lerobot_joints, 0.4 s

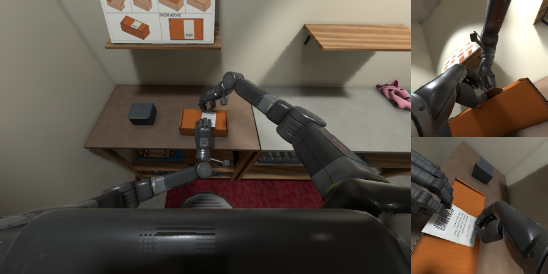R joints 64 13 -68 54 87 -58 -48, 570 -10 848, 0 0 -100, 24 97 0, 2, tips 16 41 121, 20 56 123, 4 59 123, -12 64 122, -28 66 110. L joints 20 13 -73 85 90 70 -71, 467 -10 865, 94 -3 -34, -34 1 -94, 22, tips 15 -27 125, 21 -64 125, 4 -64 125, -12 -64 122, -28 -66 109. Torso joints 334. Base. Head 0 58. Camera 68 0 1410, 51 0 -86, 0 -100 0
{"right_j1.pos": 63.9, "right_j2.pos": 13.4, "right_j3.pos": -68.1, "right_j4.pos": 54.0, "right_j5.pos": 87.0, "right_j6.pos": -58.4, "right_j7.pos": -47.9, "right_grip.pos": 2, "right_thumb_x.pos": 16.0, "right_thumb_y.pos": 40.8, "right_thumb_z.pos": 121.1, "right_index_x.pos": 20.4, "right_index_y.pos": 55.8, "right_index_z.pos": 123.0, "right_middle_x.pos": 4.1, "right_middle_y.pos": 59.5, "right_middle_z.pos": 123.2, "right_ring_x.pos": -12.5, "right_ring_y.pos": 63.9, "right_ring_z.pos": 121.6, "right_little_x.pos": -27.7, "right_little_y.pos": 66.3, "right_little_z.pos": 109.6, "left_j1.pos": 20.3, "left_j2.pos": 13.4, "left_j3.pos": -72.9, "left_j4.pos": 84.9, "left_j5.pos": 90.2, "left_j6.pos": 70.5, "left_j7.pos": -71.2, "left_grip.pos": 23, "left_thumb_x.pos": 14.7, "left_thumb_y.pos": -27.1, "left_thumb_z.pos": 124.8, "left_index_x.pos": 21.1, "left_index_y.pos": -63.8, "left_index_z.pos": 125.4, "left_middle_x.pos": 4.0, "left_middle_y.pos": -63.8, "left_middle_z.pos": 125.2, "left_ring_x.pos": -12.0, "left_ring_y.pos": -64.2, "left_ring_z.pos": 121.7, "left_little_x.pos": -27.7, "left_little_y.pos": -66.2, "left_little_z.pos": 109.4, "t1.pos": 333.7, "forward.pos": 0.0, "left.pos": 0.0, "turn_left.pos": 0.0, "pan.pos": 0.0, "tilt.pos": 58.1}

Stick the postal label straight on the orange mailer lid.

{"right_j1.pos": 64.0, "right_j2.pos": 13.5, "right_j3.pos": -68.2, "right_j4.pos": 54.2, "right_j5.pos": 86.8, "right_j6.pos": -58.6, "right_j7.pos": -47.5, "right_grip.pos": 20, "right_thumb_x.pos": 15.1, "right_thumb_y.pos": 30.8, "right_thumb_z.pos": 123.9, "right_index_x.pos": 21.4, "right_index_y.pos": 65.7, "right_index_z.pos": 126.3, "right_middle_x.pos": 4.1, "right_middle_y.pos": 65.0, "right_middle_z.pos": 126.2, "right_ring_x.pos": -12.5, "right_ring_y.pos": 64.1, "right_ring_z.pos": 121.6, "right_little_x.pos": -27.8, "right_little_y.pos": 66.1, "right_little_z.pos": 109.6, "left_j1.pos": 15.2, "left_j2.pos": 19.7, "left_j3.pos": -74.5, "left_j4.pos": 100.4, "left_j5.pos": 91.6, "left_j6.pos": 71.8, "left_j7.pos": -79.8, "left_grip.pos": 36, "left_thumb_x.pos": 14.7, "left_thumb_y.pos": -20.4, "left_thumb_z.pos": 123.8, "left_index_x.pos": 21.1, "left_index_y.pos": -70.3, "left_index_z.pos": 125.4, "left_middle_x.pos": 4.0, "left_middle_y.pos": -70.4, "left_middle_z.pos": 125.2, "left_ring_x.pos": -12.0, "left_ring_y.pos": -70.7, "left_ring_z.pos": 121.7, "left_little_x.pos": -27.7, "left_little_y.pos": -72.7, "left_little_z.pos": 109.4, "t1.pos": 333.7, "forward.pos": -0.1, "left.pos": 0.0, "turn_left.pos": 0.0, "pan.pos": 0.0, "tilt.pos": 58.0}
